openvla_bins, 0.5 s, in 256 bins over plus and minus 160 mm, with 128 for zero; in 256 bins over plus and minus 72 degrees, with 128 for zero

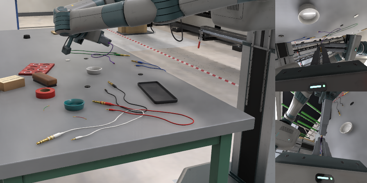R -124 -200 1494, 78 48 -40, -47 87 12, 7. L -133 -200 1456, 40 10 91, -86 -30 41, 8. Base. Camera 387, 1 -95 -32

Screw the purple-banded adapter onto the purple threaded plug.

128 128 128 128 128 128 0 128 128 128 171 137 224 16 128 128 128
